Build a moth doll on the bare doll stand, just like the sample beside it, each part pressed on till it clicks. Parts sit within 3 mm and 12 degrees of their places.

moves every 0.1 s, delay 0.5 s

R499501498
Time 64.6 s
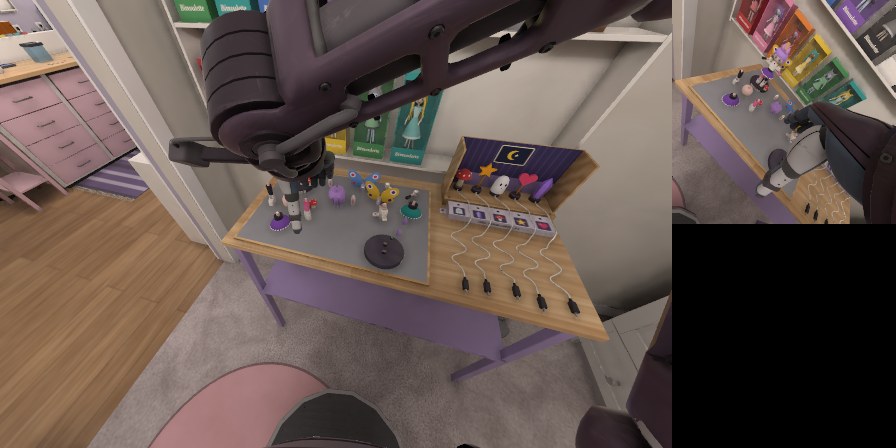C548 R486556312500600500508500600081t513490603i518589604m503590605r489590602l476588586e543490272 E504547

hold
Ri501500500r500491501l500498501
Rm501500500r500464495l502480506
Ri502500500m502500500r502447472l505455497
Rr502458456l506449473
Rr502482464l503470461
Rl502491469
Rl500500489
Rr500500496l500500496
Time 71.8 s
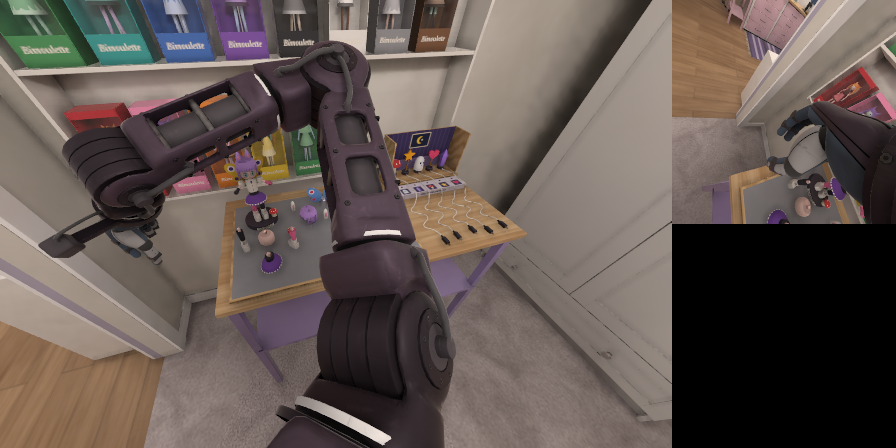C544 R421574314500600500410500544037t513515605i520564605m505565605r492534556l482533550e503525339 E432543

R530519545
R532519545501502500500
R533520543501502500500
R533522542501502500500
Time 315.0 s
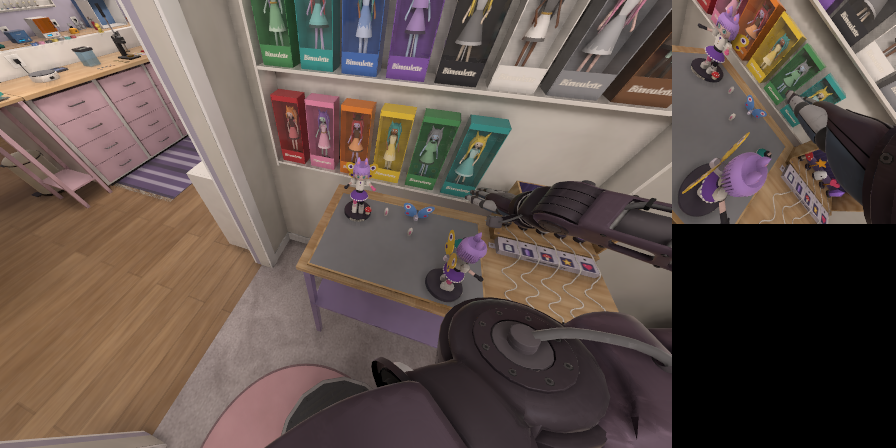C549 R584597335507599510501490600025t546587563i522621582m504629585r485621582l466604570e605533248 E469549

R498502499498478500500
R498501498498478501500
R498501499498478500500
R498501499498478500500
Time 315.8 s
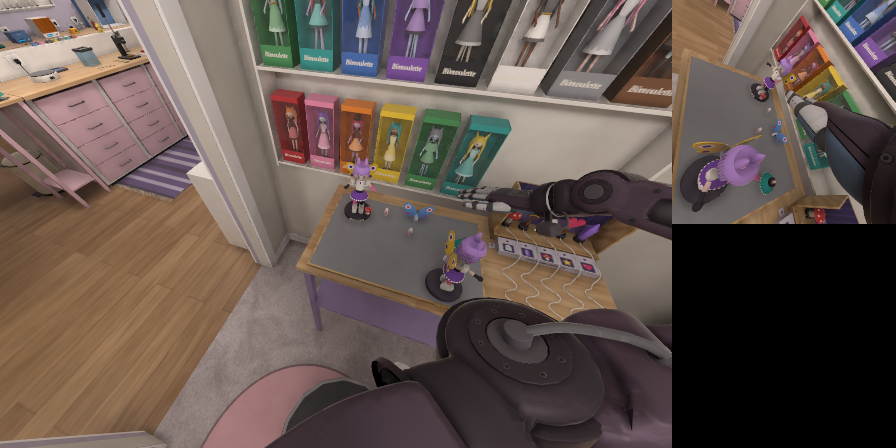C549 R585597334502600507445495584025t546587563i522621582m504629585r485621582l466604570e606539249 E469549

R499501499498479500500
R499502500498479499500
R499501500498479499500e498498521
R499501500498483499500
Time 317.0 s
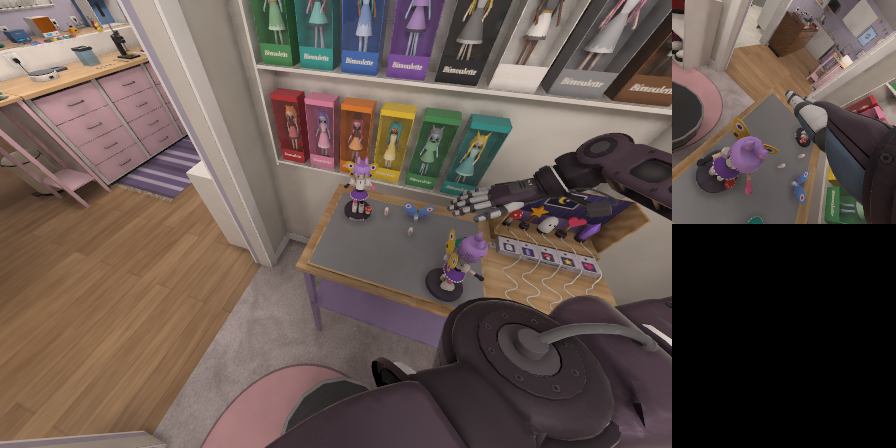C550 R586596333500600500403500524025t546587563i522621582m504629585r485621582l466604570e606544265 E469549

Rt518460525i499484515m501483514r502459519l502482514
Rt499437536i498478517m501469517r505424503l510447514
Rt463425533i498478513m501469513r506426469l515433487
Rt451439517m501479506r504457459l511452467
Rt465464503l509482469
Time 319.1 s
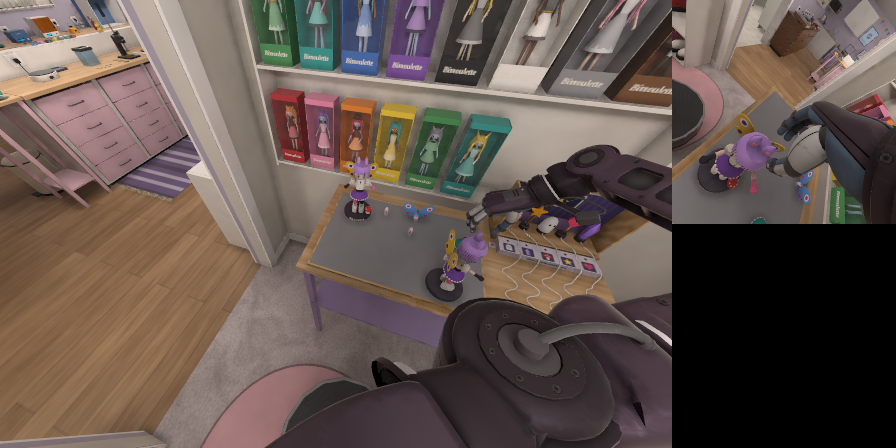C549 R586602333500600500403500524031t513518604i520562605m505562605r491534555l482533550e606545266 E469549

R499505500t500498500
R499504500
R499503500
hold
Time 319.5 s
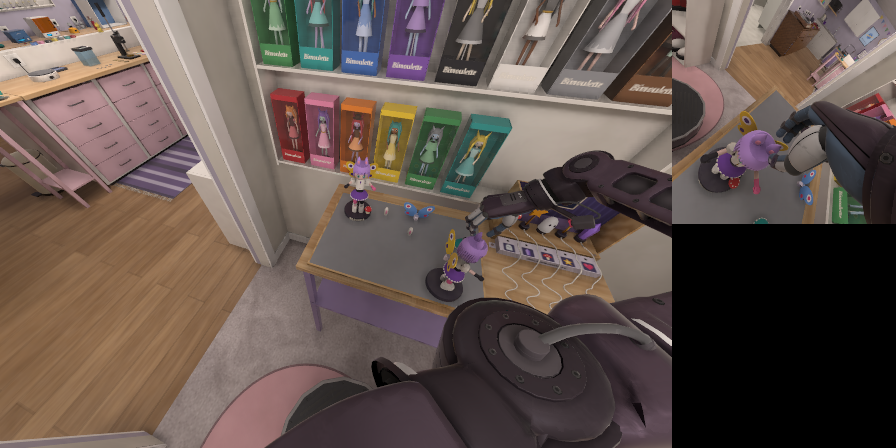C549 R586604333500600500403500524024t513522604i520559605m505559605r491534555l482533549e606545266 E469549

hold
hold
hold
hold
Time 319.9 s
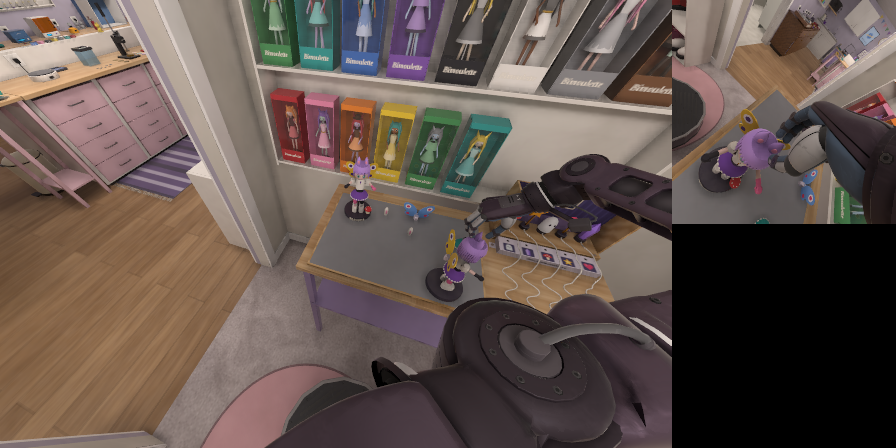C549 R586606333500600500403500524025t513521604i520558605m505559606r491534556l482533550e606546266 E469549

hold
R499500499
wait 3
Rt500504500i500496500m500494499
hold
R498502500i500495500m500495500
Rt500503500i500495500m500496500
Ri500495500m500496500
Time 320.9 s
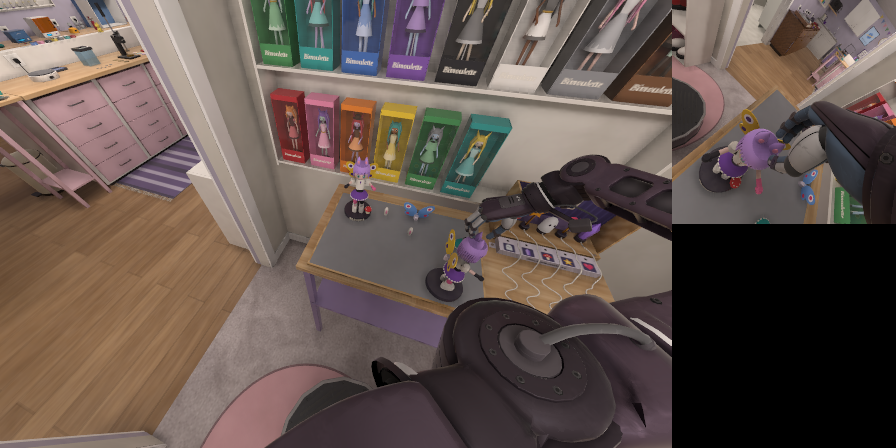C549 R586605332500600500403500524025t513521604i520558605m505559606r491534556l482533550e606546266 E469549

Rt500503500i500495500m500495500
Rt500503500
Rt500503500
Rt499503500m500501500
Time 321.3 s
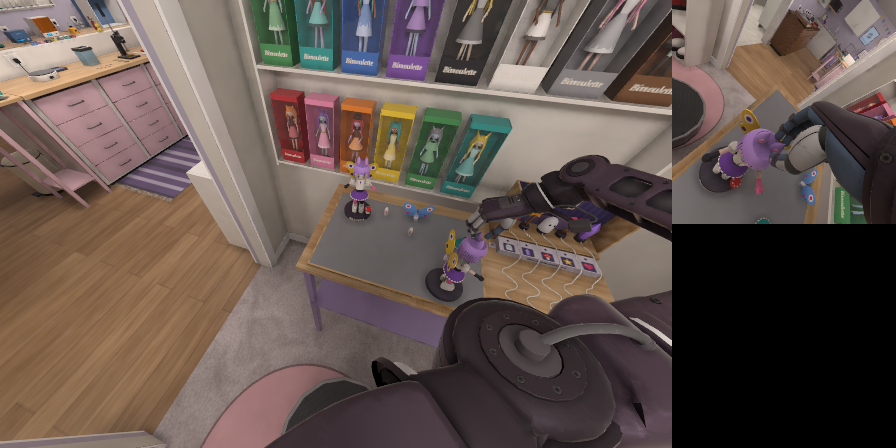C549 R586606332500600500403500524015t513525604i520553605m505552605r491534556l482533550e606546266 E469549

Rt499500500m500499500
Rt500504499i500497499m500496499r500500499l501500499
Rt501508497i499495498m499494497r500500497l501500498
Rt501510497i499494498m499494497
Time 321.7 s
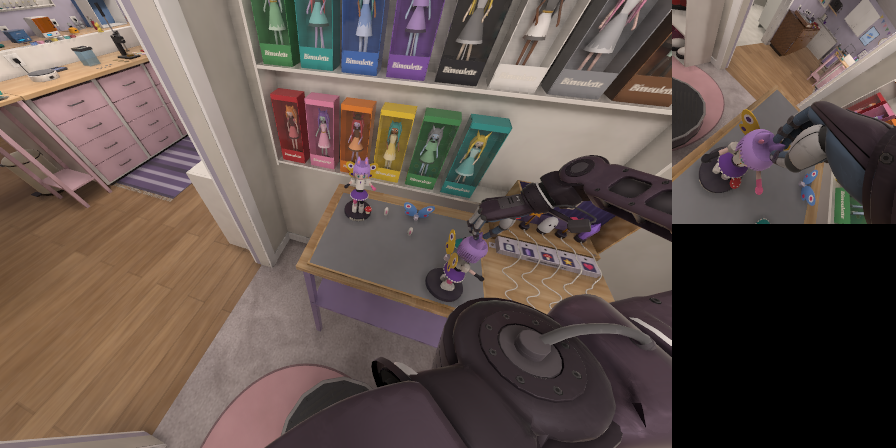C549 R586606332500600500403500524008t513528604i520548605m505548605r491534556l482533550e606546266 E469549

Rl501500498
Rt500508498m500495498r500500498l501500498
Rt500506498i499497499m500496498r500500498
Rr500500498l500500498
Rr500500498l500500498
Rr500500498
R499500500
hold
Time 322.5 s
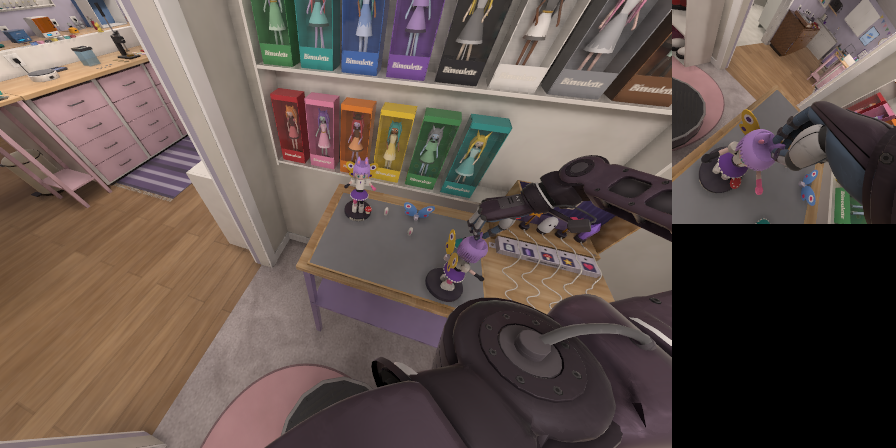C549 R586606332500600500403500524005t513530604i519547605m505548605r492534551l483533546e606546266 E469549

Rr500501499l500501499
R499500500
hold
hold
R499499500t500507498i500496499r500501499l500501499
Rt500508497i500495498m500495498
Rt500509497i499494498m500494498
Rr499501499
Rt500509497
Rm500494497
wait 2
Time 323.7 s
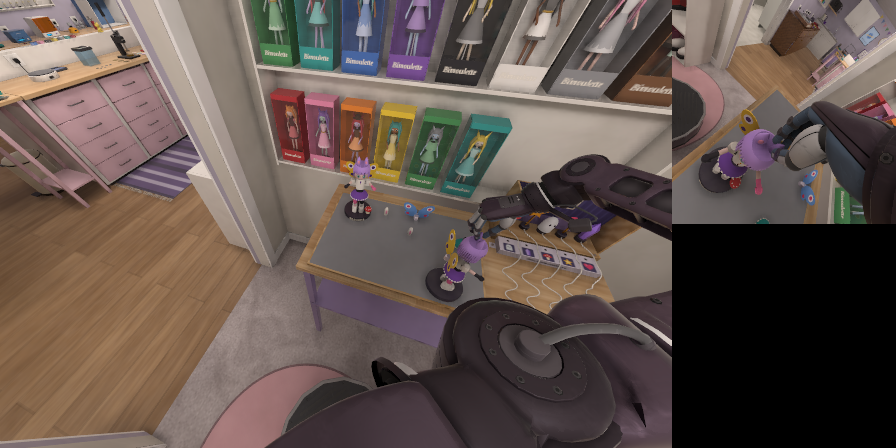C549 R586605332500600500403500524004t513530604i520546605m505547605r491536547l482535543e606546266 E469549

Rt500505499i500497499m500497499
Rt500501500i500499500m499500500
Rt500498500i500502500m500502500
R499501500t500496500i500504500m500504500
Rt500492500i500509500m500509500r500500501l500500501
Rt500495500m500507500r500499504l500499503
Rr500499503
Rr500499505l501499504
Rl500500503
Rr500499504
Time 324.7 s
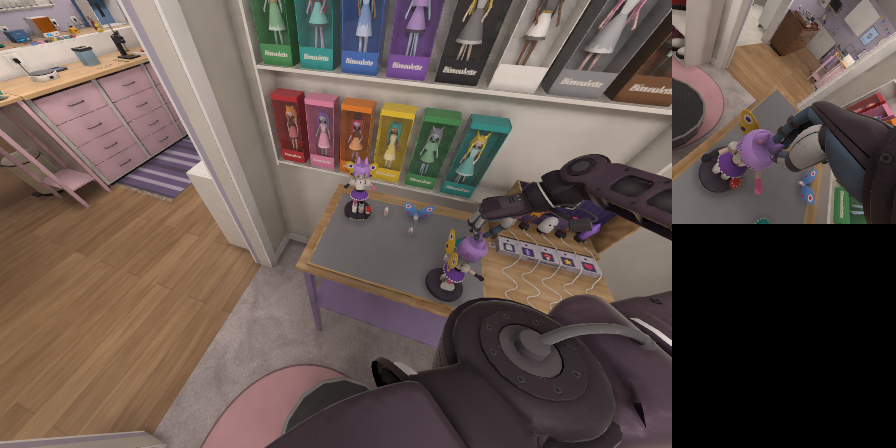C549 R586605332500600500403500524013t513526604i520551605m505552606r491536548l482535543e606546266 E469549

Rr500500502l500500501
hold
Rr500500501l501500501
R499499500t500494501i500506500m500506500
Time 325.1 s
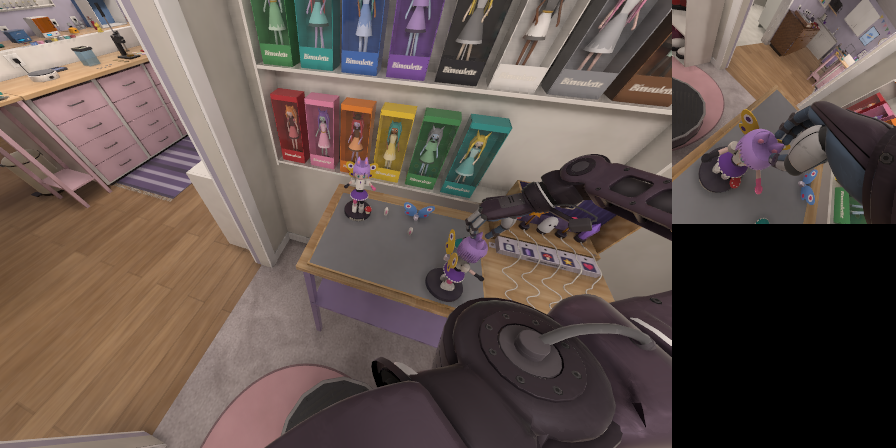C549 R586605332500600500403500524021t513523604i520556606m505556606r491534553l482533548e606546266 E469549

R499488501t500482501i500518500m500518500l500500501
R500477504t500483500l500499501
R503474518
R507479534e493496533
R509486546t500498500e488497547
R509491548500500499500e484498550
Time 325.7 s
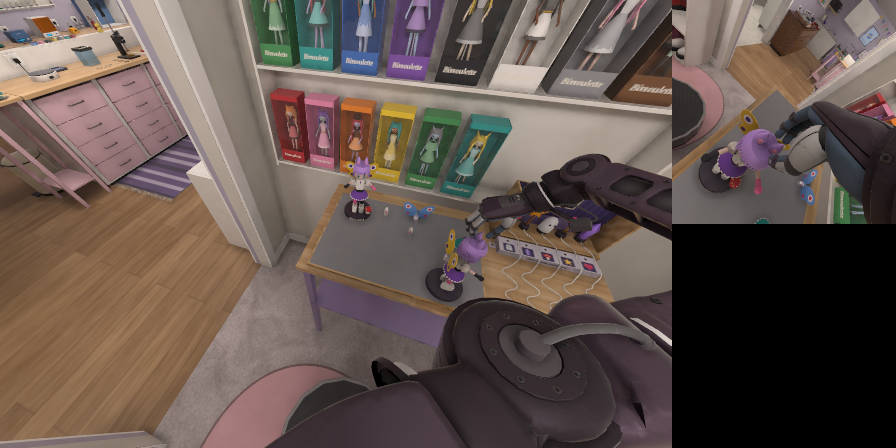C549 R586604333500600500403500524035t513516605i520563606m505564606r491534556l482534549e606545266 E469549

R506495537e484496540
R504497524e486492530
R502499516e488491524
R501500509e492494515
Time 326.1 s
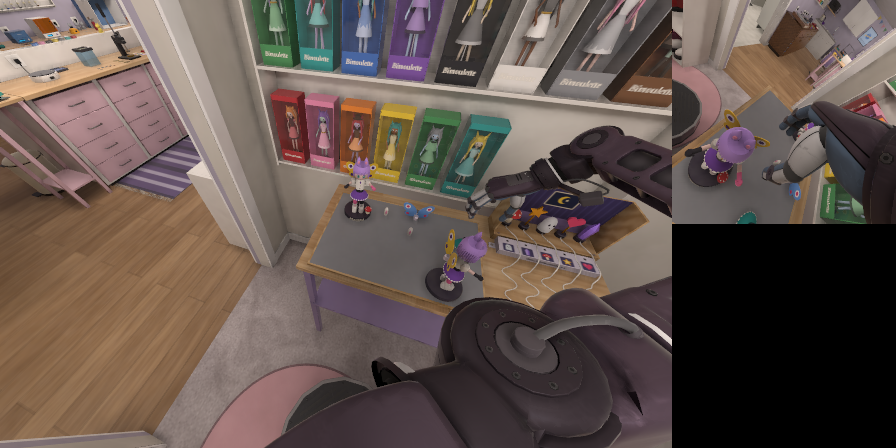C549 R589595344499600500403499524056t513505604i520574606m505574606r491534556l482533550e604545277 E469549

Re496496506
R499501500
hold
hold
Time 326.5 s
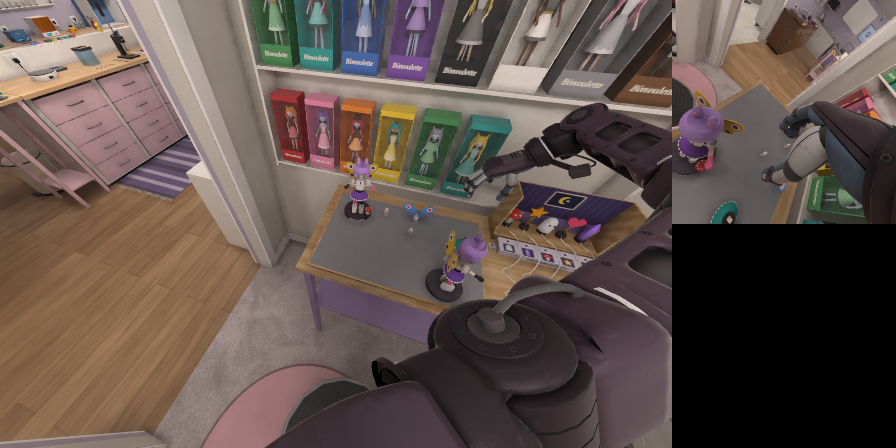C550 R592593356500600500403500524057t513504605i520574606m505574606r491534556l482533550e598542289 E469549

hold
hold
R499501498
hold
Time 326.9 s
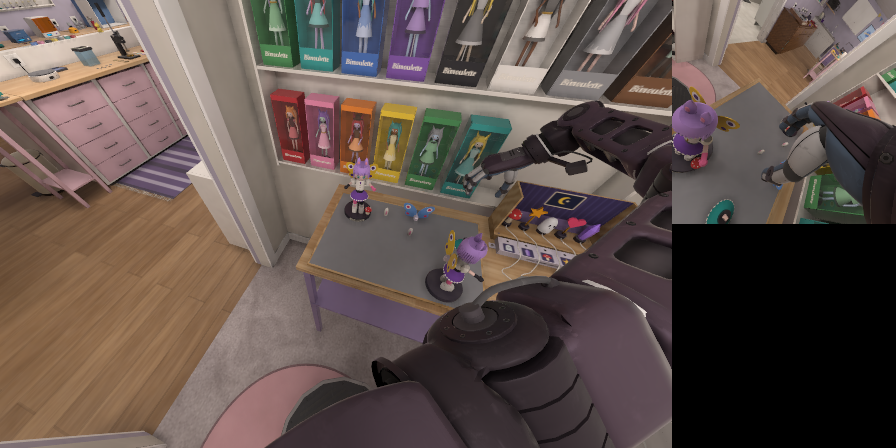C550 R592593357500600500403500524057t513504605i520574606m505574606r491534556l482533550e597541291 E469549

hold
hold
hold
hold
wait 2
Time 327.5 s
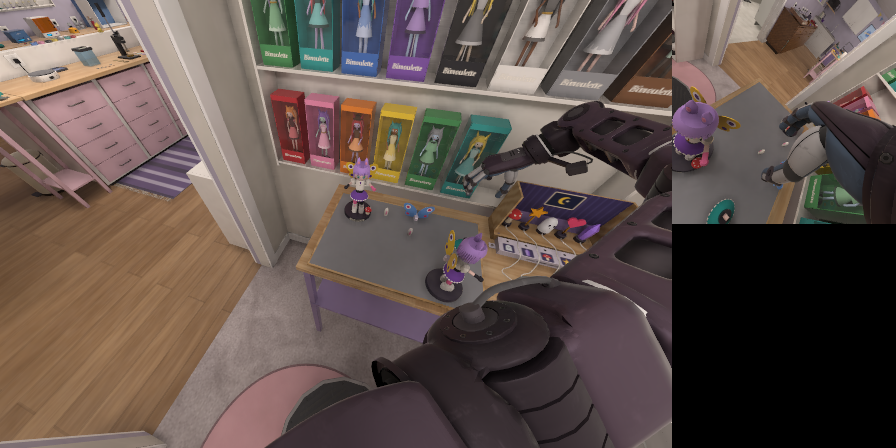C550 R592593357500600500403500524057t513504605i520574606m505574606r491534556l482533550e597541291 E469549

hold
hold
hold
hold
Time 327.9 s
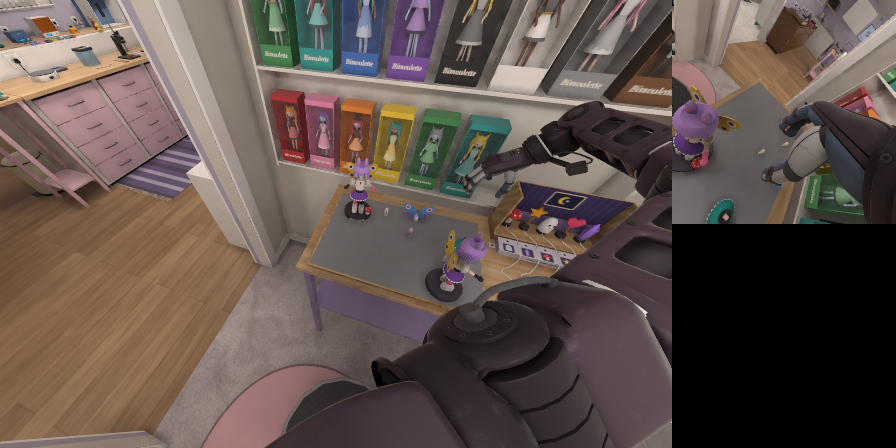C550 R592593357500600500403500524057t513504605i520574606m505574606r491534556l482533550e597541291 E469549

hold
hold
hold
hold
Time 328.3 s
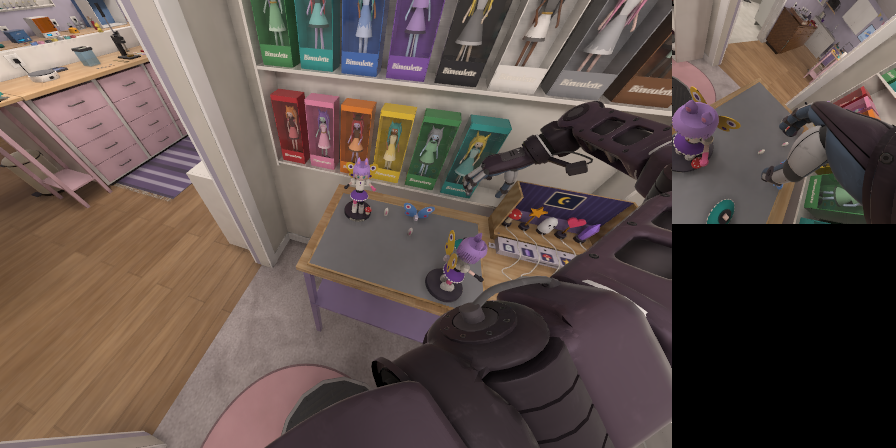C550 R592593357500600500403500524057t513504605i520574606m505574606r491534556l482533550e597541291 E469549

done
